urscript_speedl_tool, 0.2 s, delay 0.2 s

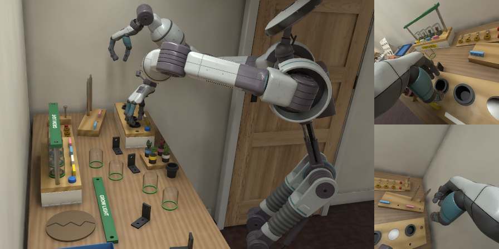R -292 527 2022, 1 100 -1, -97 2 26, 29, tips 21 33 153, 34 83 155, 9 83 154. L -177 757 1783, -1 100 -2, 48 2 88, 52, tips 21 -22 153, 34 -95 155, 9 -94 155. Base. Camera 1732, 4 39 92, 100 -9 0

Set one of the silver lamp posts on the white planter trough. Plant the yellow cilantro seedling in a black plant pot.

speedl(in_tool([0.113, 0.164, 0.086, -0.04, 0.01, -0.01]), a=5) # right
rq_move(192) # right
set_thumb([0.000, 0.000, 0.000]) # right
set_index([0.000, 0.000, 0.000]) # right
set_middle([0.000, 0.000, 0.000]) # right
speedl(in_tool([-0.115, -0.078, -0.006, 0.03, 0.03, 0.69]), a=5) # left
rq_move(157) # left
set_thumb([-0.003, 0.028, 0.005]) # left
set_index([0.005, 0.002, 0.005]) # left
set_middle([0.000, -0.007, 0.005]) # left
set_base([0.000, 0.000, 0.00])
